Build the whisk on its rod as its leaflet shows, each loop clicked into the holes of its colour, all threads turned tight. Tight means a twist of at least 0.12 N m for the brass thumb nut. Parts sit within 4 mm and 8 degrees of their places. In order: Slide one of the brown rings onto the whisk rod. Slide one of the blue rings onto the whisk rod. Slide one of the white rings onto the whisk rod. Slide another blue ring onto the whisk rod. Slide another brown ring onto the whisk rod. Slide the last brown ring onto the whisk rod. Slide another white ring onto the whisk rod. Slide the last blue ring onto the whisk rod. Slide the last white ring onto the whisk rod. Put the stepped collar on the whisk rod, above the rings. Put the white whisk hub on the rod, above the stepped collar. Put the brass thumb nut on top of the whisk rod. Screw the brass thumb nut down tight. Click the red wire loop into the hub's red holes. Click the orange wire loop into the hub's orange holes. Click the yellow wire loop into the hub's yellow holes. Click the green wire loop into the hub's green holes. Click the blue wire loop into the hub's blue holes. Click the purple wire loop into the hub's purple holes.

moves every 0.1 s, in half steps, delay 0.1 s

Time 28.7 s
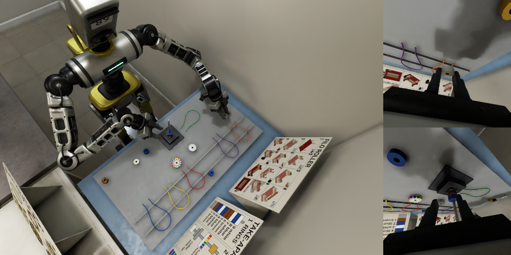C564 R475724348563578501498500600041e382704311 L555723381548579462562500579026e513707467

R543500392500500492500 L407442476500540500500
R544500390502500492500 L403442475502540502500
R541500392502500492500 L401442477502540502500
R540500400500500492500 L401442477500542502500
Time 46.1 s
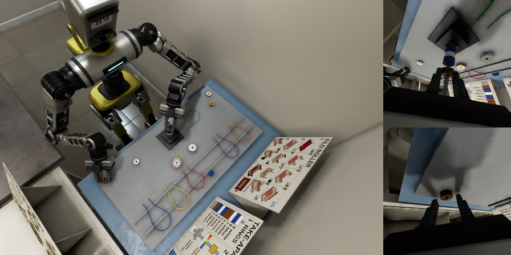C564 R410741295500579438600501501042e348727350 L484719353485579440597499475025e512710447

L500510500
hold
hold
R500500500500500500460 L500502500500500500517
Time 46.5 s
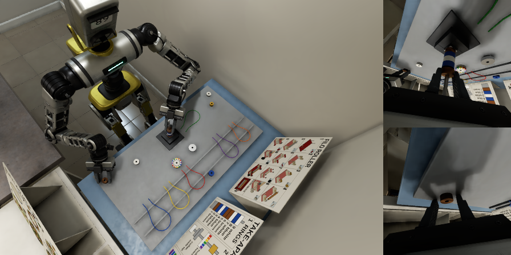C564 R410742295500579438600501501042e348727350 L484720353485579440597500475025e512710447

R500500500500500500460
R500500500500500500463
hold
L500498500
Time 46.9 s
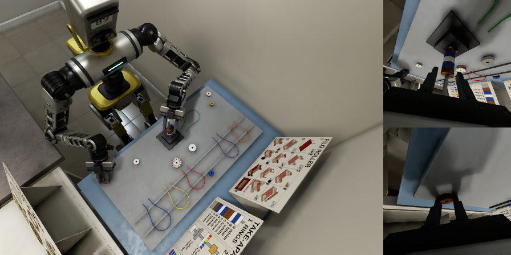C564 R410742295500579438600501501027e348727350 L484720353485579440597500475042e512711448

hold
hold
hold
hold
Le480524490
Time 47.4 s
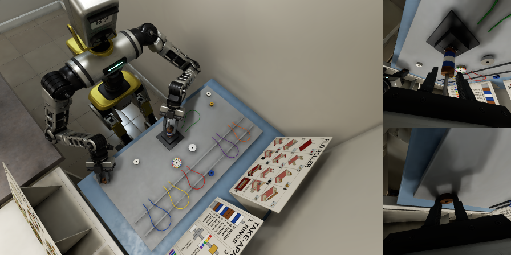C564 R410742295500579438600501501027e348727350 L484720353485579440597500475042e512710447

Le459544482
Le447548479
Le443546477
Le440542474
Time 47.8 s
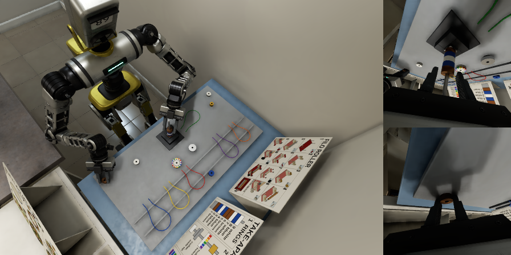C564 R410742295500579438600501501027e348727350 L484720353485579440597500475042e501721443

Le440536472
hold
Le487508491
Re495496495
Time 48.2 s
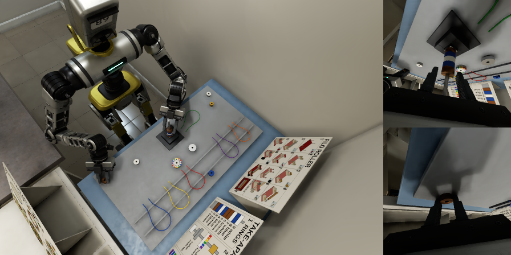C564 R410742295500579438600501501027e348728350 L484720353485579440597500475042e493726440

hold
hold
R502476500500498500500 L506494522
R508448500500494500500 L513484547
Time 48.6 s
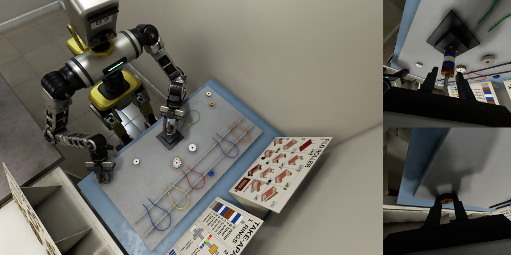C564 R410741295500579439600501501027e348727349 L484720354485579440597500475042e493726441

R527430499500476500500 L523478568500498500500e534486557
R549424497500458500500 L534480576500492500500e536482574
R564434498500446500500 L562496569498478500500e515492582
R569448501500440500500 L589512556496466499500e494500582
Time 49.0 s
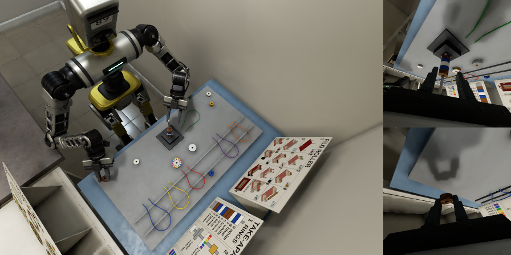C564 R418726294515579440597501524027e353724338 L491716369489578439598499481042e498724456

R571454504500438500500 L602522552496460499500e483502578
R572454508500438498500 L605524555496458499500e476502573
R570454516500438498500 L600526564494456499500
R570454528500436500500 L590526573494456497500
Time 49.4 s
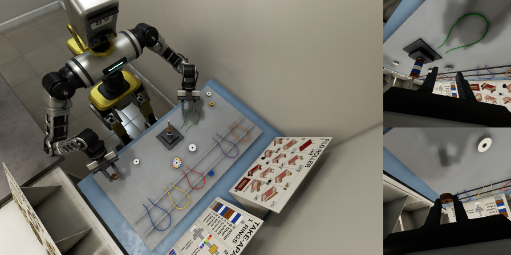C564 R434715296540579454575500566027e359719328 L514721381508576436599499511042e493724473

R569452542500436500500e527460446 L577526584496456497500
R567452554502438500500e529456447 L563526596496456499500e432506564
R564454568502438500500e536456452 L549524603494458497500e417506559
R562456581502438498500e550464463 L538524607494460497500e410504554
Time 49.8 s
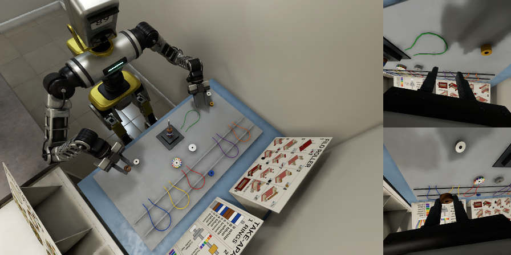C564 R449705306557579478535501594027e367710316 L530726401530573439590499543042e479724488

R560456591502440498500e557464466 L532524608496460499500e410500544
R558456599500440500500e571464471 L529522603496462499500e415500530
R555456602500440500500e574458474 L523518582498472498500e434500516
R556460601502442500500e581460483 L515512558498480498500e458500508
